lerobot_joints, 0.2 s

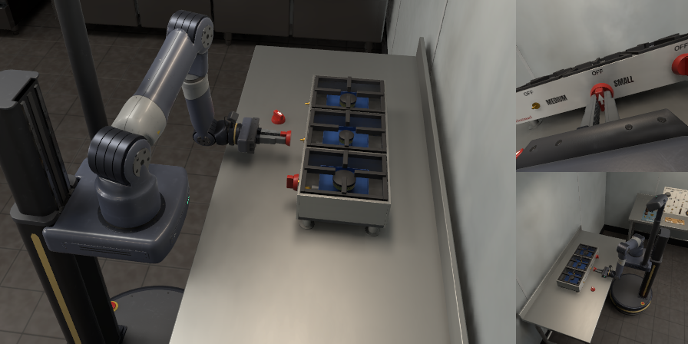R joints -74 73 97 -107 87 -10, 387 362 77, 100 1 0, 1 -100 0, 12. Torso joints 580. Base. Camera 516 -898 1095, -12 73 -67, 99 15 0
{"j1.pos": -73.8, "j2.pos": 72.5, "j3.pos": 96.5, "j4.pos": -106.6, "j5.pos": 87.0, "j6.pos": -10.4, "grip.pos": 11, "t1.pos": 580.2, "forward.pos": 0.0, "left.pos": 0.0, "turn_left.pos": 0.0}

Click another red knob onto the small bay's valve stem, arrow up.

{"j1.pos": -70.5, "j2.pos": 72.7, "j3.pos": 95.2, "j4.pos": -109.8, "j5.pos": 86.0, "j6.pos": -11.2, "grip.pos": 0, "t1.pos": 580.2, "forward.pos": 0.0, "left.pos": 0.0, "turn_left.pos": 0.0}
